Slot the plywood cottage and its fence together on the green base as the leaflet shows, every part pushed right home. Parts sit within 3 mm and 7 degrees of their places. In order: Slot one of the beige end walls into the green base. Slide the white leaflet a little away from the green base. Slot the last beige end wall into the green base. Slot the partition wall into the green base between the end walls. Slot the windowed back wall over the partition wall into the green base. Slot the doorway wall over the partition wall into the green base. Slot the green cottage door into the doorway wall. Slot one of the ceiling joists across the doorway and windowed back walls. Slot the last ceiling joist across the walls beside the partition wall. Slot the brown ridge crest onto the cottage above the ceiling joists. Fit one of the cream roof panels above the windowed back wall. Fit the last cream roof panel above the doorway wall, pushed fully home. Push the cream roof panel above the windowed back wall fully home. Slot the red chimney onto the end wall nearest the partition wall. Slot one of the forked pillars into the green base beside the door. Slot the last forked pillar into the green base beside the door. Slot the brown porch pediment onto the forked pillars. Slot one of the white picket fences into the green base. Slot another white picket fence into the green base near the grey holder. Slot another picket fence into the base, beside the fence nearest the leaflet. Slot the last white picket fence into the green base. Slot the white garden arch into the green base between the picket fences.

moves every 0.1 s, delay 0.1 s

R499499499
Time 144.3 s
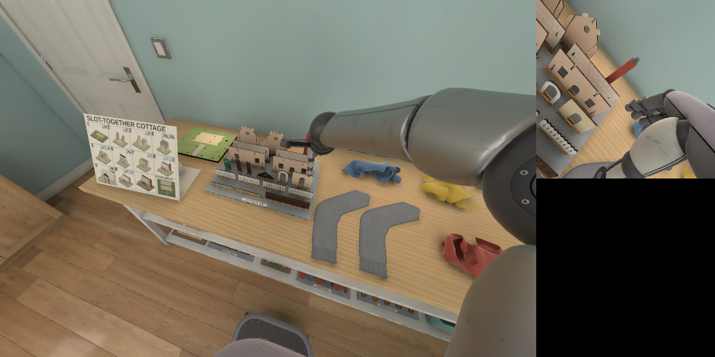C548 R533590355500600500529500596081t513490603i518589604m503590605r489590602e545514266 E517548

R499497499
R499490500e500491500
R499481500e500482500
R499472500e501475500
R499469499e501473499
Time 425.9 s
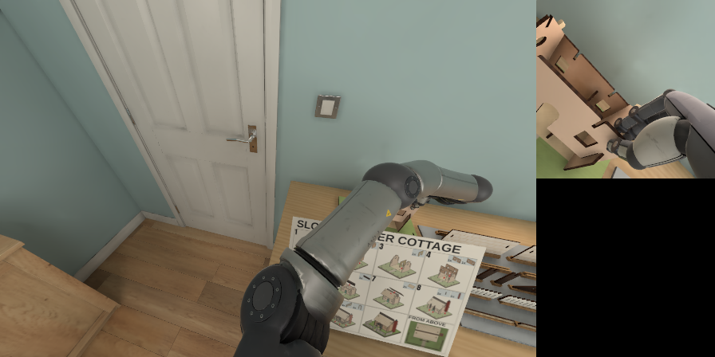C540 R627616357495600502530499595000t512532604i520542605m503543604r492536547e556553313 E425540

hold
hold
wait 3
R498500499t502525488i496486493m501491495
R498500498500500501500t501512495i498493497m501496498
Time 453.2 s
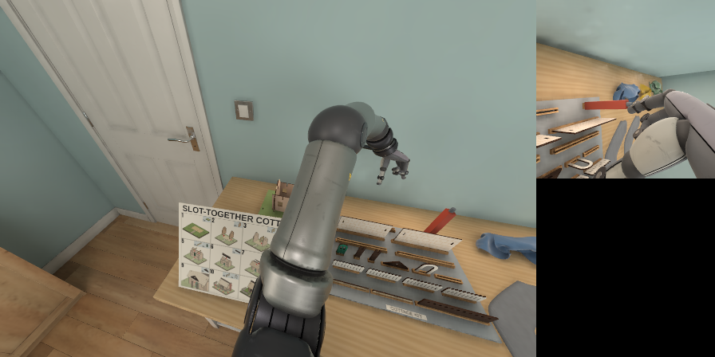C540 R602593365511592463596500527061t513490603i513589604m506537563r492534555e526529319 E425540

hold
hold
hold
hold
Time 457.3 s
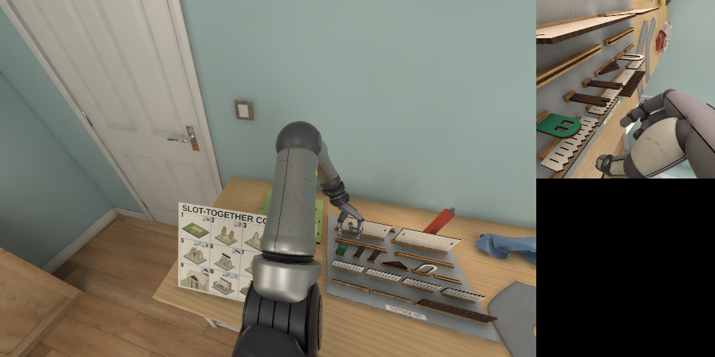C540 R568633337485581444597500474026t513513605i513565605m506537563r492534556e515541330 E425540

R498517498
R499510499
R499505499
hold
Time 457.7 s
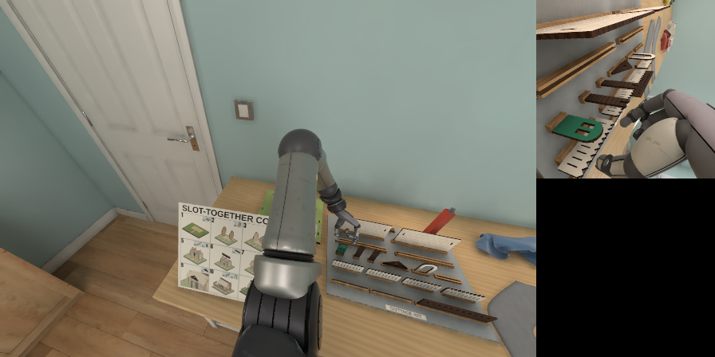C540 R568640337485581444597500474026t513513605i513565605m506537563r492534556e516546332 E425540

hold
hold
R499505499
R499512500
R499517500
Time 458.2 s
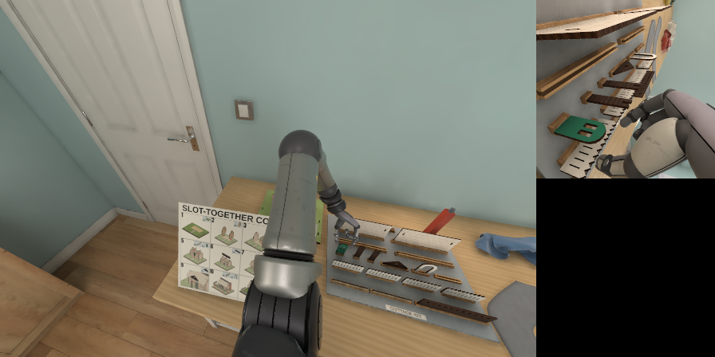C540 R568641337485581444597500474026t513513605i513565605m506537563r492534556e516546333 E425540

R500518500t500505500i500496500
R499516499t500506500i500490500
R499512499t500506500i500495500
Rt500505500i500495500
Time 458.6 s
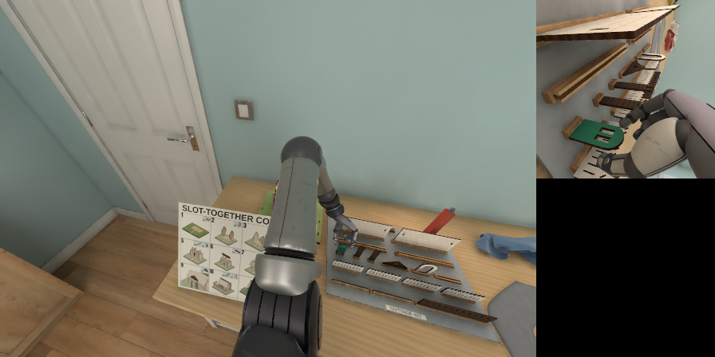C540 R568647337485581444597500474021t513516605i512562605m506537563r492534556e518551334 E425540

Rt500502500i500499500
Rt500505499i501493499m500500499r500500499
Rt501511497i502486496m500500497r500500497
Rt502516496i503482495
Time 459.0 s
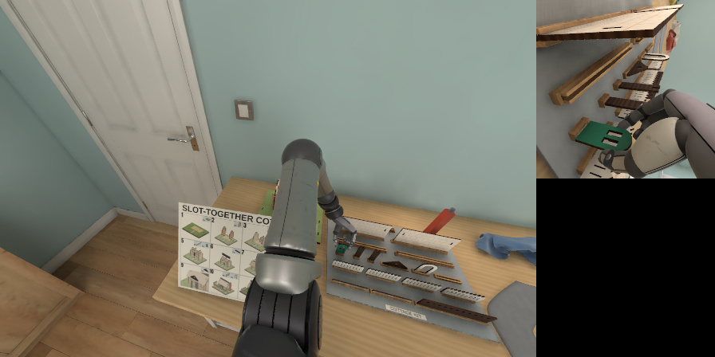C540 R568648337485582444597500474016t513519605i512559605m506537563r492534555e518552334 E425540

Rt501516496m500500497
Rt501517495i502483495m500500497r500500498
Rr500500498
Rm500500497r500500498
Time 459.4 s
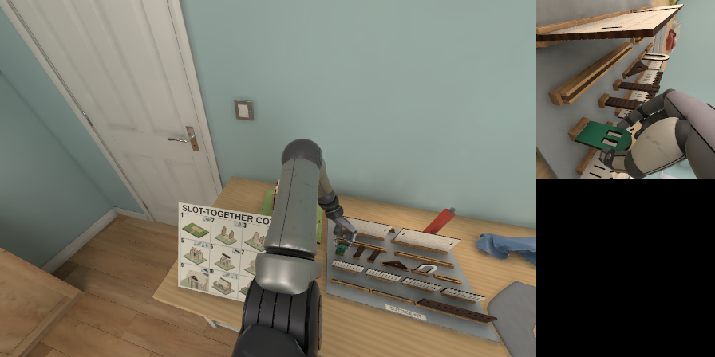C540 R568648337485581444597500474014t513520604i513557605m506537559r492534553e518552334 E425540

Rt501516496r500500498
R499496499
R499490499m500500498r500500498
R499482500500502500500
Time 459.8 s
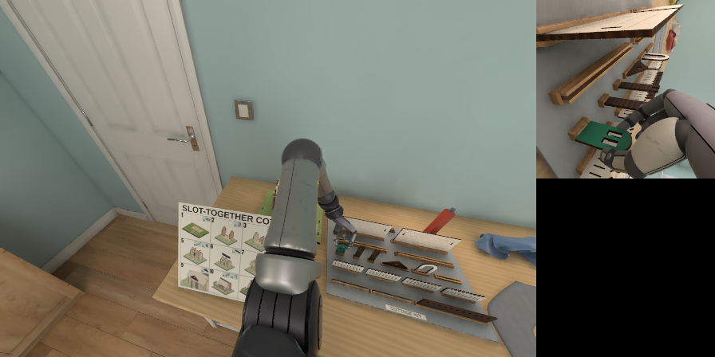C540 R568648337485581444597500474014t513520604i512557605m506537556r492534550e518552334 E425540

R498474500500505500500
R497472501500510500500m500501498r500501499
R495473502499516500500
R493478504499521501500
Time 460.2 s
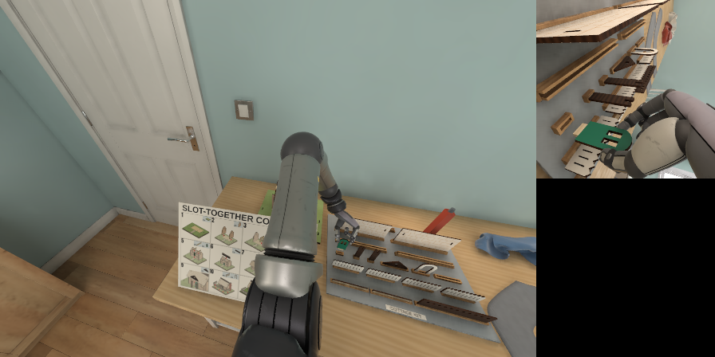C540 R567640337481582445594500467015t513520604i512557605m506537554r492534548e517547333 E425540

R491482505499524501500
R490485506499524501500r500501499
R489486506499524500500
R488488507500524500500
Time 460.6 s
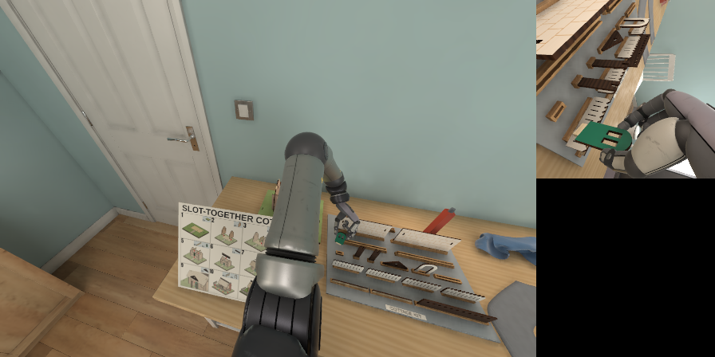C540 R564634340466581452582500443015t513520604i512557605m506538553r492535548e519547332 E425540

R488490507500524500500
R487491508500524501500
R487492508499524501500
R487493508499524501500
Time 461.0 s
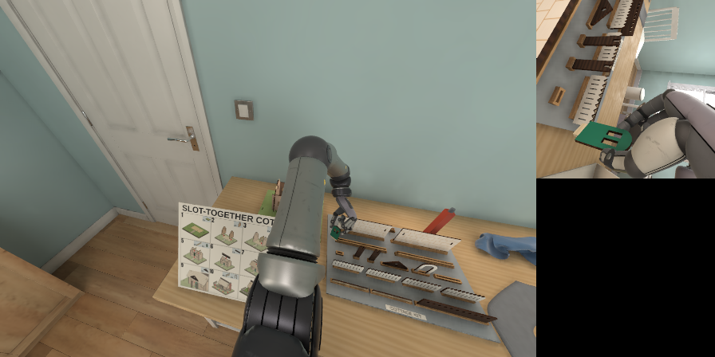C540 R560631343453581463562500422015t513520604i512557605m506538553r492536547e522549333 E425540

R486494508499524500500e504511503
R486494508500524500500e503508502
R486495508500524500500e503508502
R486495509500525501500
